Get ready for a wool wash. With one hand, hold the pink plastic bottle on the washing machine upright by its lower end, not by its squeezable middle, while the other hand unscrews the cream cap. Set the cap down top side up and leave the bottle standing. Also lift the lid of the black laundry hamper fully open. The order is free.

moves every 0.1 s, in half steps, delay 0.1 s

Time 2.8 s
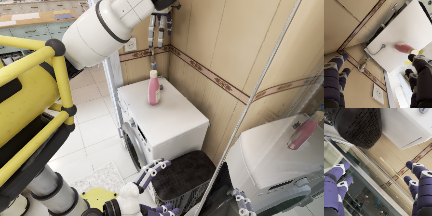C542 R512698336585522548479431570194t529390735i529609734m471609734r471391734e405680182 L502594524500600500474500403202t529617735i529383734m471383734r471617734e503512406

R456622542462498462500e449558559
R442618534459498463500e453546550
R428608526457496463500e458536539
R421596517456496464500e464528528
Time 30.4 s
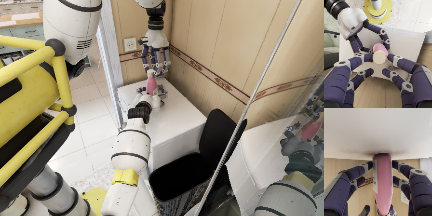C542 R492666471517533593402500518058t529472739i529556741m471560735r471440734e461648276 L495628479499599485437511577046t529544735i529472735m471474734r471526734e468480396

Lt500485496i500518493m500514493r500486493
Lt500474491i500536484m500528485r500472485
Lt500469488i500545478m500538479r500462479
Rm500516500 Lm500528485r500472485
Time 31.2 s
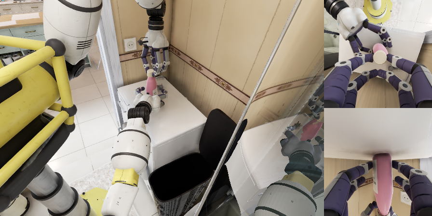C542 R491666471517533593402500518058t528472739i529556741m471577735r471440734e462647276 L495628479499599486437510577037t529538733i529475733m471490728r471509728e468481396

hold
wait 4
L504500495
L508500492
L507498494500496500500
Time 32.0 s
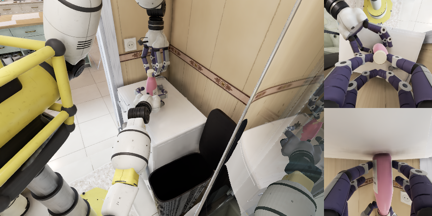C542 R491666471517533593402500518058t529472739i529556741m471577735r471440734e462647276 L495628479499599486437510577037t529538733i529475733m471490728r471509728e468481396

L501498498500492500500
L497498501500486500500
L497498503498480499500
L496498505498472499500e503504503
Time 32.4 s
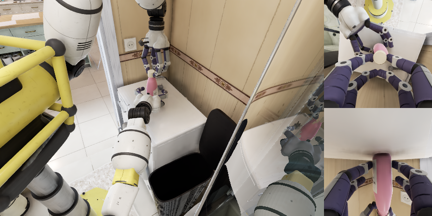C542 R492667471517533593402500518058t529472739i529556740m471577735r471440734e462647276 L495628478499599487434509574038t529538733i529475734m471490728r471509728e469482393

L494498508498466499500
L493498506498460499500
L493500506498458499500
L494500504499464502500
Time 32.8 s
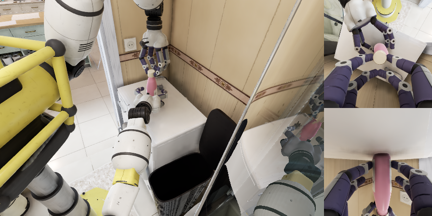C542 R491666470516533593401500517057t528472739i529555740m471577735r471440734e462646275 L494628480502599487419510558038t528538733i529475734m471490728r471509728e471484393

L495500502499472502500t501468489i500547476
L497500501
L500500500498492499500
hold
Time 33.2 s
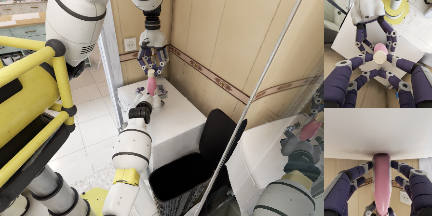C542 R491666471516533593401500517057t528472739i529555740m471577735r471440734e463646276 L493628481504599488410509542038t528538733i529475734m471490728r471509728e473486390

hold
L498500499499490502500
L496500500499480502500e508508497
L495502502500464504500
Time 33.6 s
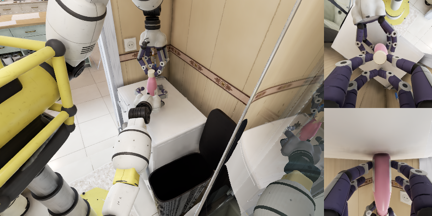C542 R491666471516533593401500517057t528472739i529555740m471577735r471440734e462646276 L493628481503599487409508540038t528538733i529475734m471490728r471509728e474487390

L490502504501448509500
L485502505499434513500i499546477e543546475
L483502504499422517500i499545477e549554475
L480500502499416519500i499544478e554562470
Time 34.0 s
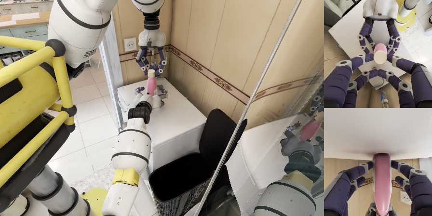C542 R491666471517533593402500518057t529473739i529555740m471577735r471440734e462647276 L491628482502599489400503505037t529539734i529476733m471490728r471509728e480493386

L479500498500414520500t501466487i499543479e555568471
L479500493500414522500t501465487i499542480e551568476
L479498489498414521500i498541481
L482498486496416520500i498540482
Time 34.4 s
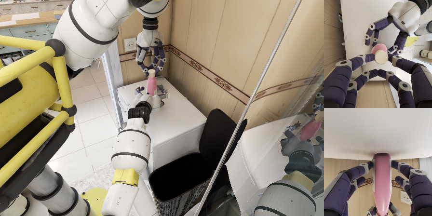C542 R491666471517533593402499518057t529473739i529556740m471577735r471440734e462647276 L487628482498599489418492443036t529540735i529479731m471490728r471509728e490506379

L485498485495414522500t500464486i498539482
L486496481495414522500i498539483e542562498
L489496480493418521500i498539483e537554505
L492496477493416521500t500463486i498538484e537556509
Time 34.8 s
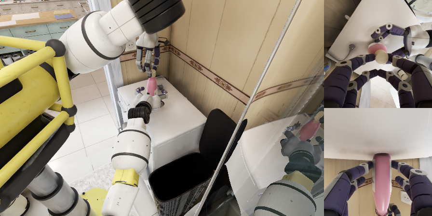C542 R492666470517533593402499518057t529473739i529555740m471577735r471440734e462647275 L483627479494599487472486405036t530541735i529479730m471490728r471509728e499521374

L498496480492416520500i499538484e539554516
L501496477492416518500i499538484e535552519
L505496478493416517500i499540483e531550519
L507496479493416517500i499540482e528546520
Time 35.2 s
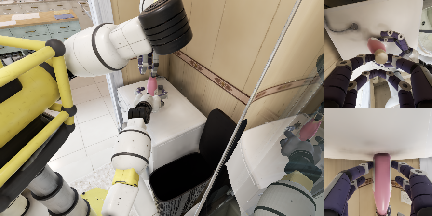C542 R492666470517533593402499518056t529473739i529555740m471577735r471440734e462647276 L482626474491598482538487408035t530539735i529478732m471490728r471509728e506535373

L510498480493414517500t500467486i499541481e529548523
L515498485493414517500i499543480e528544522
L516498487496416516500i499543479
L517498490496416516500t499470488i499544479
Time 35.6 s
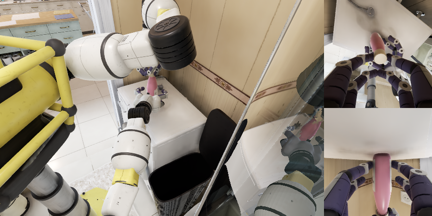C542 R492666470517533593402500518057t529473739i529555740m471577735r471440734e462647276 L484625470493597476587494450034t531536733i529476733m471490728r471509728e511547374

L518500492498414516500i499545478
L519500495497414518500i499546477e519548521
L520500498497414518500i499547476
L519502501497412518500
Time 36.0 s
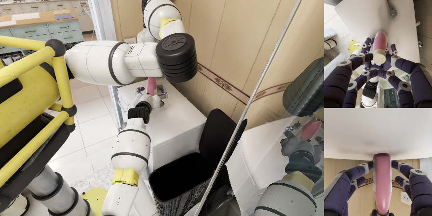C542 R491666471517533593402500518057t529474739i529556741m471577735r471440734e462647276 L489625468498596474599505513034t530534732i529474735m471490728r471509728e516559376

L517502505498412516500t500474491i499549475e511528520
L514502508495412511500i499549474e494458508
L510502508493414506500e477398497
L508504512495414502500e463374489
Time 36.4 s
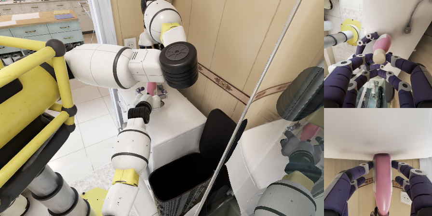C542 R491666470517533593402500518057t529474739i529556741m471577735r471440734e462647276 L493625469506597475569514571034t530534732i529475735m471490728r471509728e517563378

L506504511498418499500e454380481
L505500509500428500500e465430479
L502496505500442500500e484484480
L502496505501462498500
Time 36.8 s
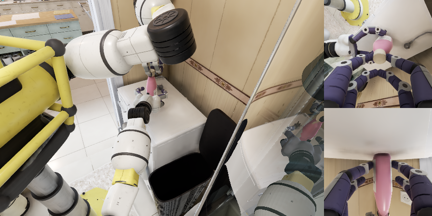C542 R491666470517533593402500518056t529474739i529556741m471577735r471440734e462647276 L495624473519596480517517597034t530534733i529475735m471490728r471509728e510541375

L500496504500478500500
hold
L500500500t499471489i500545476
L501502498500500500500
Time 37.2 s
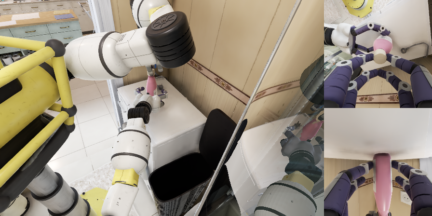C542 R491666470517533593402500518056t529474738i529556741m471577735r471440734e462647276 L496623474523596485497516599034t530535733i529476734m471490728r471509728e510543373

hold
L498500499
L500494500
L499486502
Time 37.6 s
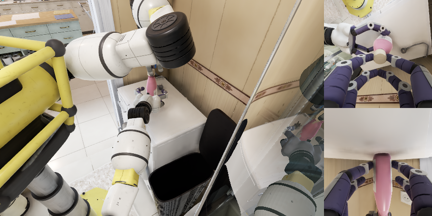C542 R491666470517533593402500518056t529474738i529556741m471577735r471440734e462647276 L496623474523596485497516599034t530535733i529476734m471490728r471509728e510543373

L499472502
L506460502498502499500
L528454512500512500500
L555458523500526500500e497470523
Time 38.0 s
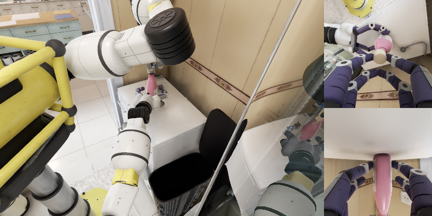C542 R492667470517533593402500518056t529474738i529556741m471577735r471440734e462648276 L496618474523596485497516599034t530535733i529476734m471490728r471509728e508540373

L583482535499536502500e508480538
L597510543498540499500e519496549
L598546541499538497500e526520546
L584574533502534496500e527536539
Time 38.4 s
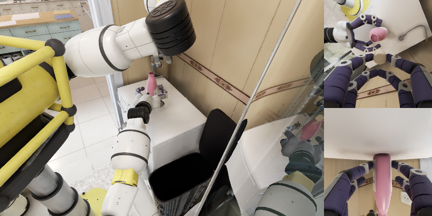C542 R492666470517533593402500518056t529474738i529556741m471577735r471440734e461648276 L512613480517596479521517596034t530535733i529476734m471490728r471509728e510537381

L567594526502530494500e527546529
L550606521503524493500e525552523
L539616516503520493500e523554518
L530618512502518494500
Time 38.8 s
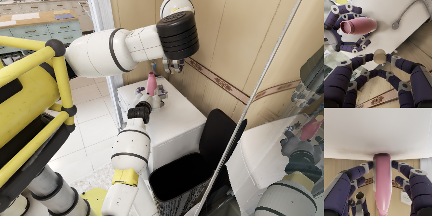C542 R492666471517533593402500519056t529474738i529556741m471577735r471440734e461648276 L526631486511596475543519588034t530535733i529476734m471490728r471509728e517546389

L520612508504516495500
L512608507504514495500
L507592503503512497500i500546475
L502580501503508497500e507538503
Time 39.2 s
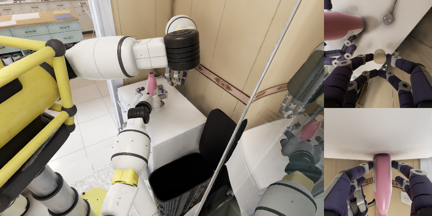C542 R492666471517533593402500518056t529474738i529556741m471577735r471440734e461648276 L531656488508596473554518582034t530535733i529476734m471490728r471509728e521560394

L500566500503506497500
L499552502
L499544502503502499500
L500534500
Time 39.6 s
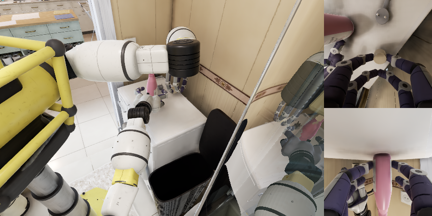C542 R492666471517533593402500518056t529474738i529556741m471577735r471440734e461648276 L532670488508596473559517579034t530535733i529476734m471490728r471509728e523567395

L500522500
L498512499
hold
hold
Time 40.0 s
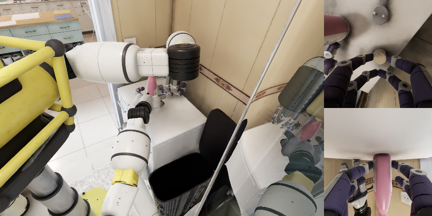C542 R492666470517533593402500518056t529474738i529556741m471577735r471440734e461648276 L532675488508596474559516579034t529535733i529476734m471490728r471509728e523570395

Rt500485499i500520500
Rt500486498
Rt500489496
Rt500484498i500512498
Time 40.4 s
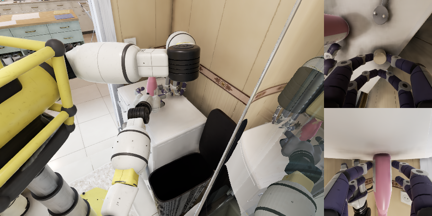C542 R491667471517533593402500518077t529465737i529567741m471577735r471440734e461648276 L532675488508596475559515579034t529535733i529476734m471490728r471509728e523570394

Rt500480499i500507496
Rt500478500i500507496m500501500
hold
Ri500500498
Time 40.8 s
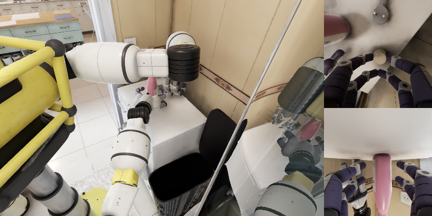C542 R491667471517533593402500518110t529443735i529579738m471577735r471440734e461648276 L532675488508596475559515579034t529535733i529476734m471490728r471509728e523570394

Ri500498498
Rt501500500i500497498
Ri500498499
Ri500499499
Lt500479493i500537482m500522489r500478489
Lt500493498i500513495m500508497r500492497
R501500498 L499506502t500501500i500499500m500499500r500501500
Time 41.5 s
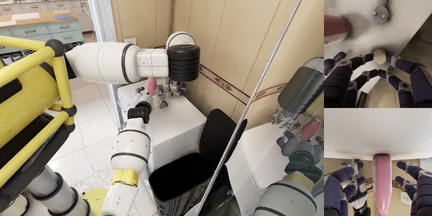C542 R491666471517533593402500518114t530438735i529578735m471577735r471440734e461648276 L532675488508596475559515579034t529535733i529476734m471490728r471510728e523570394

L499504502t500503500i500497500m500497500r500503500
R500500496 L500502500t500506501i500497500m500496500r500504500
R496500488 L500494500t500520501i500479499m500472503r500528503
R496498479 L500482500t501524502i500476499m500470505r500531505
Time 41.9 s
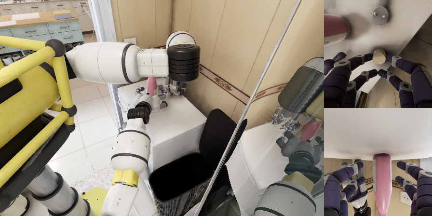C542 R491666470517533593402500518114t530438735i529578734m471577735r471440734e461648275 L532675488508596475559516579041t529537733i529471735m471486729r471513729e523570394

R493496460 L500462500t501521501i500482499m500473504r500528504
R488494441 L500442500t500502501i500495500m500486503r500514503
R485492422 L501426498t500491500m500493501r500506501
R484490420e501512420 L501422498t500488500m500496501r500503501e491452496
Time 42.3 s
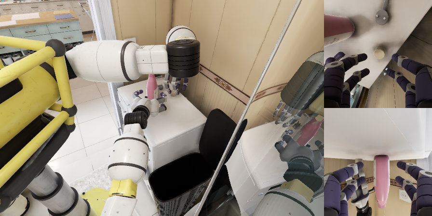C542 R489666459518533593402500519114t530438735i529578734m471577735r471440734e462651267 L532665488508596474559516579081t530558734i529451734m471456734r471544734e522566394

R486494425e501508425 L500430500t500492500i500502500
R488494436e503500436 L500440500
R492496456e502496453 L500458500r500501500
R496498474e503494473 L502474501
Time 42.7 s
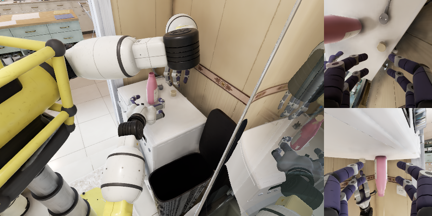C542 R487664444518533593402501519115t530438735i529578734m471578735r471440734e461654251 L532651488508596474559516579069t530547734i529453734m471453734r471546734e520557393

R498500490 L499490502
hold
R500500500 L500500500
hold
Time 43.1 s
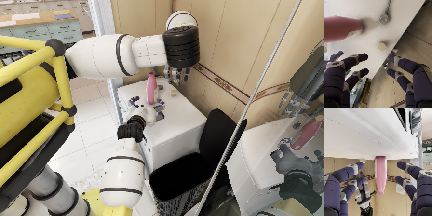C542 R486664442518533593402500518115t530438735i529578734m471578735r471440734e461654247 L532648488508596474559516579069t529547735i529453734m471453734r471547734e520555393

hold
hold
hold
hold
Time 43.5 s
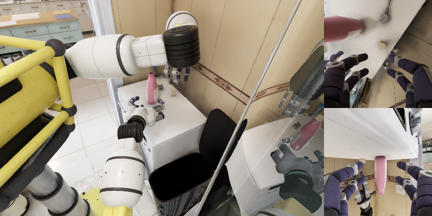C542 R486664442517533593402500518115t530438735i529578734m471578735r471440734e461654247 L532648488508596474559516579069t529547735i529453734m471453734r471547734e520555393

hold
hold
hold
hold
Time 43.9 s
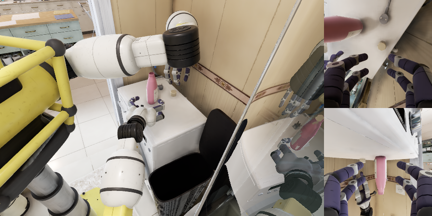C542 R486664442517533593402500518115t530438735i529578734m471578735r471440734e461654247 L532648488508596474559516579069t529547735i529453734m471453734r471547734e520555393

done
